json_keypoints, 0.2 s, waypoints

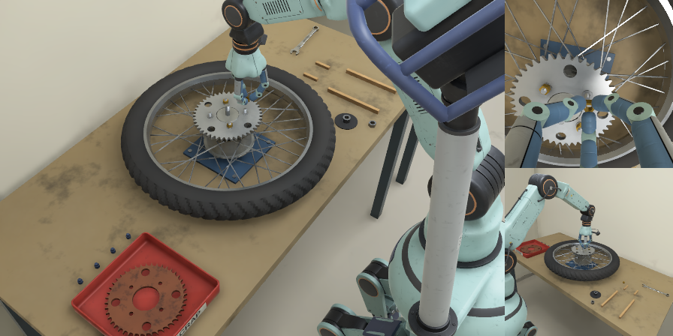R 522 12 180, 0 -1 -100, -97 25 0, 10, tips 0 -13 146, 11 6 146, -11 6 146. Base. Camera -168 777 1083, 44 -49 -75, -76 -66 -1
{"arm": {"points": [521.7, 13.4, 300.1, 535.9, 8.4, 180.2, 507.2, 15.9, 180.1], "thumb": [0.0, -12.5, 145.9], "index": [11.2, 6.2, 145.7], "middle": [-11.4, 6.5, 145.7]}, "base": [0.0, 0.0, 0.000]}

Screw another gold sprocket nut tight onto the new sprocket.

{"arm": {"points": [520.6, 20.2, 298.1, 531.4, 17.0, 178.2, 512.0, 21.8, 178.0], "thumb": [0.0, -11.0, 145.3], "index": [7.6, 4.5, 143.8], "middle": [-7.8, 5.0, 143.8]}, "base": [0.1, 0.1, 0.000]}
